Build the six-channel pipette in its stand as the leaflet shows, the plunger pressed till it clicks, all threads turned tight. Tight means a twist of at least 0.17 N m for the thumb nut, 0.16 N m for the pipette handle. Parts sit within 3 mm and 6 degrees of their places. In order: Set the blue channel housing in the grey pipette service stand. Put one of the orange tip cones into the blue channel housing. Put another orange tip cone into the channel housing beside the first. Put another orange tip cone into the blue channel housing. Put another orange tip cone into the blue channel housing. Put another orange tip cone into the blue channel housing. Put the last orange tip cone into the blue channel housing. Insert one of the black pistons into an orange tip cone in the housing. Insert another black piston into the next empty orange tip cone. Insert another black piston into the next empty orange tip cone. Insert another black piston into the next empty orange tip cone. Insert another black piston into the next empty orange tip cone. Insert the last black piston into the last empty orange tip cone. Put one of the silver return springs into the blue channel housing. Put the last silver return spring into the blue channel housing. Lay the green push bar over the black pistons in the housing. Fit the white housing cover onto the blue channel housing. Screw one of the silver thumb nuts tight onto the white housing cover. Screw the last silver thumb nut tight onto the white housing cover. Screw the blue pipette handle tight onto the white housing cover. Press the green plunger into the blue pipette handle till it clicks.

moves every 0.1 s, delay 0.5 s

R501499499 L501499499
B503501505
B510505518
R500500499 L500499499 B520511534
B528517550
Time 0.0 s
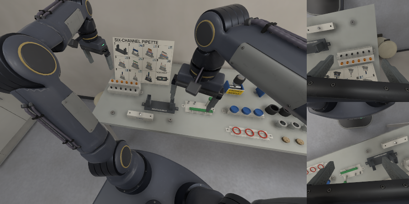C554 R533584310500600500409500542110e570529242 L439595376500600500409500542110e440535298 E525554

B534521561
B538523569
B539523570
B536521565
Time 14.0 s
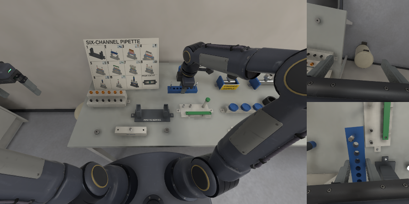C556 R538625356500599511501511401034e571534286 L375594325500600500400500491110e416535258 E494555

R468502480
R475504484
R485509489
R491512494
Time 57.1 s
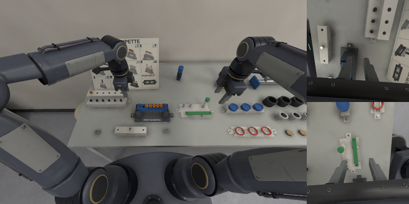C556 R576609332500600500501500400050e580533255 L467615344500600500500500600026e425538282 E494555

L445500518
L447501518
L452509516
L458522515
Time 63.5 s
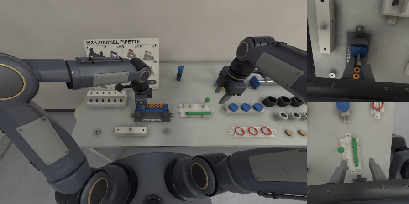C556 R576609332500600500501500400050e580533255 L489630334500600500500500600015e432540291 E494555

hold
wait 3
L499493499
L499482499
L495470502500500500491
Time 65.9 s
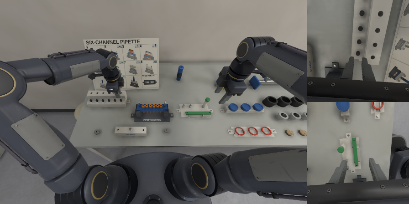C556 R576609332500600500501500400050e580533255 L455633354500600499500501600017e420545292 E494555

hold
L500499499500500500483
hold
hold
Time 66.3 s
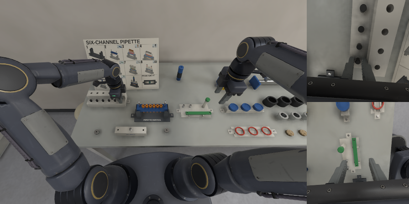C556 R576609332500600500501500400050e580533255 L455646354500600499500501600017e421548296 E494555

hold
hold
hold
L500487499
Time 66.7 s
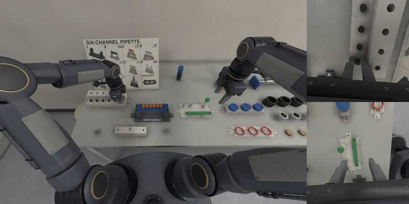C556 R576609332500600500501500400050e580533255 L455646354500600499500501600017e421548296 E494555

L501473499
L507461497
L515457494
L530463489
L542473485
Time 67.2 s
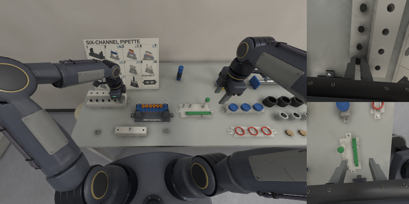C556 R576609332500600500501500400050e580533255 L455646354500600499500501600010e421548296 E494555

L549480482
L550483482
L551485481
L551485482
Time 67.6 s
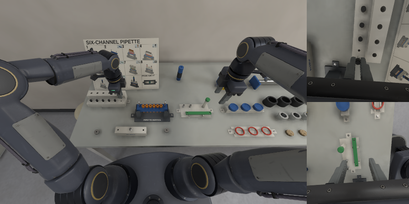C556 R576609332500600500501500400050e580533255 L458632353500600500500500600010e422543291 E494555

L551485481e521500508
L550485482
L546487483
L540492485
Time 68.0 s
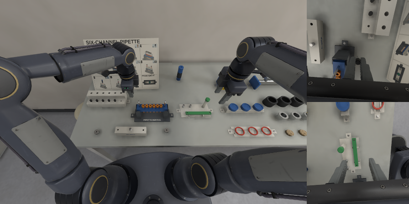C556 R576609332500600500501500400050e580533255 L477622346499600500500500600010e429541290 E494555

L529501489
L517510493
L508516496
L501517498
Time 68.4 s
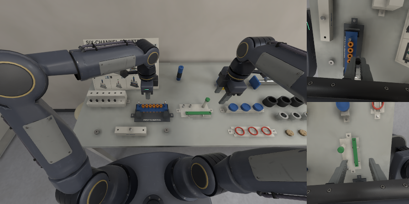C556 R576609332500600500501500400050e580533255 L498616339499600500499500600010e438540293 E494555

L499512499
hold
hold
hold
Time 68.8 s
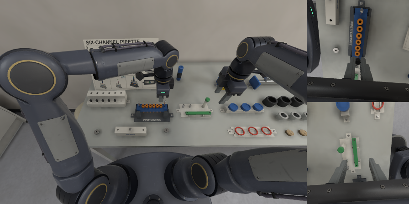C556 R576609332500600500501500400050e580533255 L512616334499600499499501600010e446541296 E494555

hold
L499500499
L499501499
L499503499
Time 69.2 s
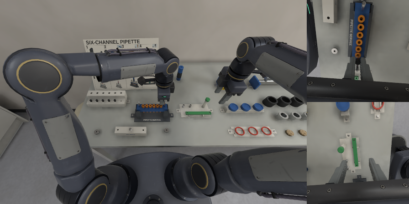C556 R576609332500600500501500400050e580533255 L512621334500600499500501600010e447542297 E494555

L499505499
hold
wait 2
L499504499
L499508499
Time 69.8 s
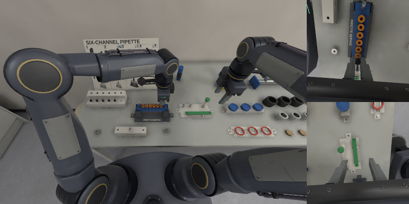C556 R576609332500600500501500400050e580533255 L512622334500600499500501600010e447542297 E494555

L499511499
L499511499
L499510499
L499510499
L499509499
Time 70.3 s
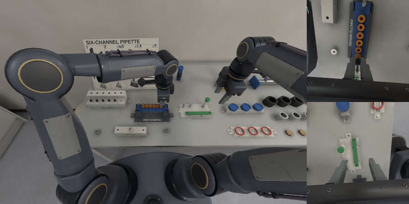C556 R576609332500600500501500400050e580533255 L512624334500600499500501600010e447542298 E494555

hold
hold
L499504499
L499500499500500500510
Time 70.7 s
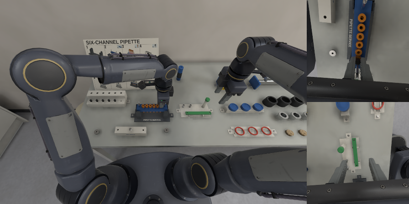C556 R576609332500600501501501400050e580533255 L512628334500600500500500600010e447543299 E494555

L499499499500500500507
hold
hold
L499497499
L499487499
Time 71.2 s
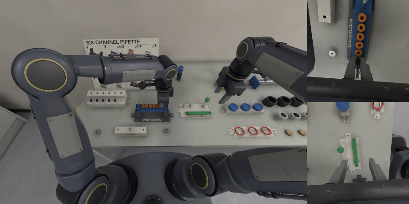C556 R576609332500600500501500400050e580533256 L512628334500600500499500600010e448543299 E494555

L499474500
L495461501
L487458502
L470473507
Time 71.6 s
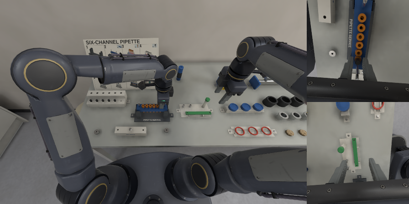C556 R576609332500600500501500400050e580533255 L512628334500600499499501600020e448543299 E494555

L454491512
L447505515
L446510515
L448512514
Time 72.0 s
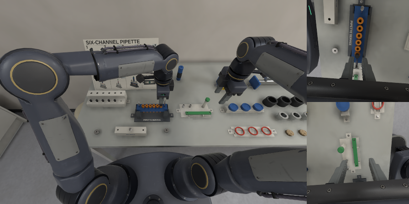C556 R576609332500600500501500400050e580533255 L511616335500600500499500600017e446541296 E494555

L446512515
L447512514
L446512515
L448513514
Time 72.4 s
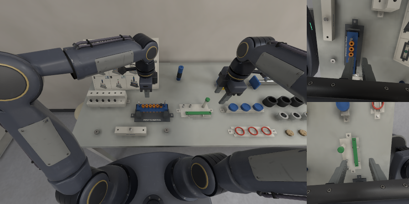C556 R576609332500600500501500400050e580533255 L493613340500600500500500600017e436539290 E494555

L448514514
L454522513
L464532510
L478541506
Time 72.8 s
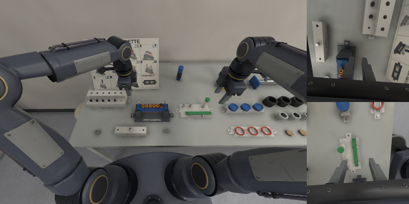C556 R576609332500600500501500400050e580533255 L471618347500600500500500600017e427539286 E494555

L489543502e491513516
L496536500
L499526499501500500500
L501515499
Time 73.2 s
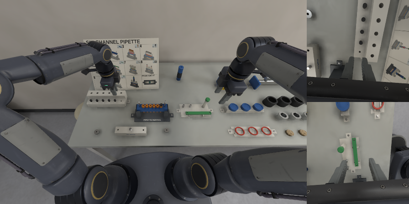C556 R576609332500600500501500400050e580533255 L453624352500600500500500600017e420541286 E494555

L500506499
L500502499
hold
hold
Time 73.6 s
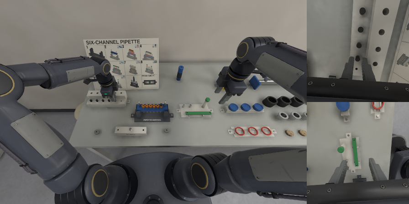C556 R576609332500600500501500400050e580533255 L446643354500600499500501600017e417546291 E494555

L500499499500500500483
hold
hold
hold
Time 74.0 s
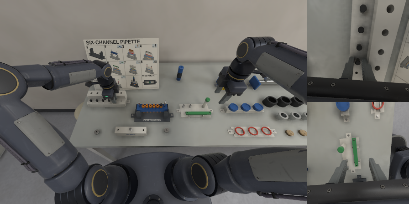C556 R576609332500600500501500400050e580533255 L446646354500600500500500600017e416548293 E494555

hold
hold
L500487499
L501473499
L507460497
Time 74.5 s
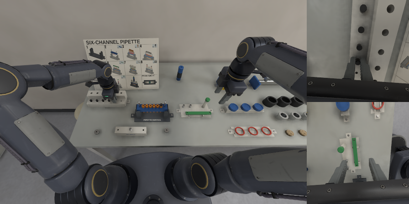C556 R576609332500600500501500400050e580533255 L446646354500600500500500600011e416548293 E494555

L516455495
L530460490
L542470486
L549477483
L550479483
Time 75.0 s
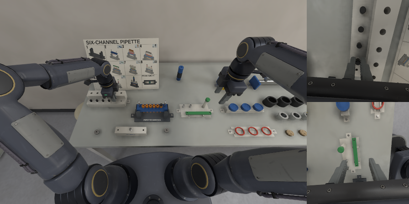C556 R576609332500600500501500400050e580533255 L446643354500600500500500600010e417546291 E494555

L551480483
L550481483
L550481483
L551481483
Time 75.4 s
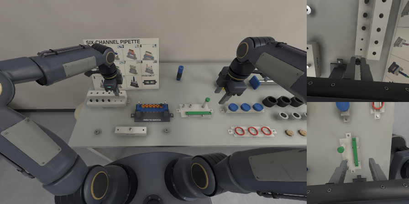C556 R576609332500600500501500400050e580533255 L458625350500600500500500600010e421541286 E494555

L548484484
L545488484
L535497487
L525507491
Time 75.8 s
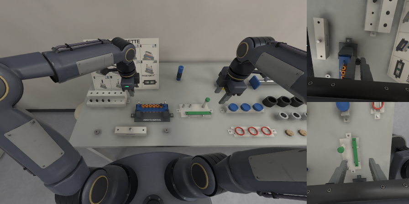C556 R576609332500600500501500400050e580533255 L479617343500600500500500600010e428539287 E494555

L514516495
L507521497
L502522498
L500520498
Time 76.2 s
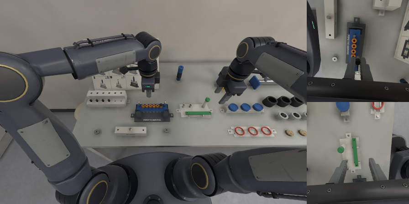C556 R576609332500600500501500400050e580533255 L497610337500600500500500600010e438539290 E494555

L499512499
hold
hold
hold
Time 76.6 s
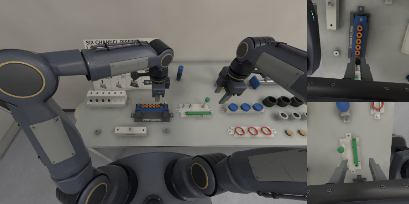C556 R576609332500600500501500400050e580533255 L507614334500600500500500600010e443540293 E494555

hold
L500501499
L500503499
L500505499
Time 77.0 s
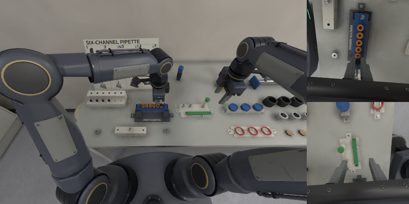C556 R576609332500600500501500400050e580533255 L507621334500600500500500600010e443541295 E494555

L499504499
L499501499
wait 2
L500504499
L499508499
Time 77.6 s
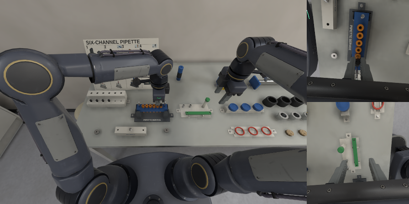C556 R576609332500600500501500400050e580533255 L508623334500600500500500600010e443541295 E494555

L499511499
L499511499
L500510499
L499510499
L499509499
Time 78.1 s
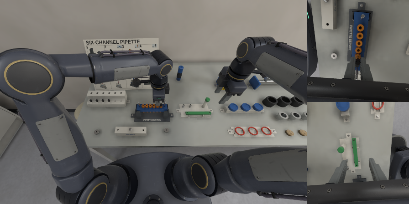C556 R576609332500600500501500400050e580533255 L508623334500600500500500600010e444541296 E494555

hold
hold
L499503499
L499500499500500500510
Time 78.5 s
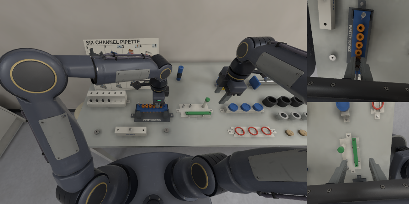C556 R576609332500600500501500400050e580533255 L508627334500600500500500600010e444542297 E494555

L499499499500500500507
hold
hold
L499497498
L499486499
